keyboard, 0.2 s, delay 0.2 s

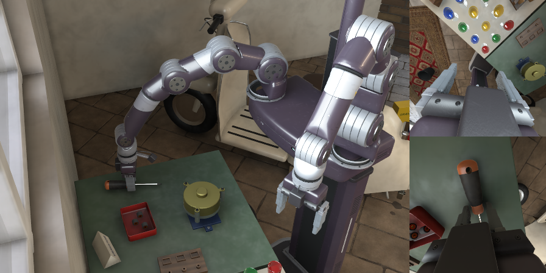R -262 1226 1230, 0 100 0, -8 0 100, 38. L 238 909 793, -1 100 0, -77 -1 63, 94. Base. Camera 1246, 0 63 77, 100 0 0

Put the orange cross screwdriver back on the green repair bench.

R> r26 w1 z40
